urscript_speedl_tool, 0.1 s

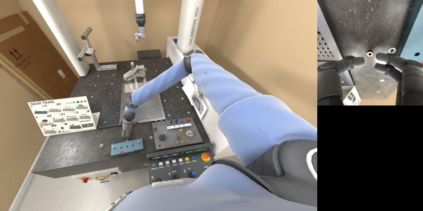R -281 852 444, -33 94 -5, 12 -1 -99, 25, tips 0 -25 158, 15 23 160, -15 23 160. Base. Camera 872, 0 75 66, 100 0 0

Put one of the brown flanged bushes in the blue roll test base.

speedl(in_tool([0.000, 0.000, 0.007, -0.03, 0.56, -0.18]), a=5)
rq_move(213)
set_thumb([0.000, 0.000, 0.000])
set_index([0.000, 0.000, 0.000])
set_middle([0.000, 0.000, 0.000])
set_base([0.000, 0.000, 0.00])
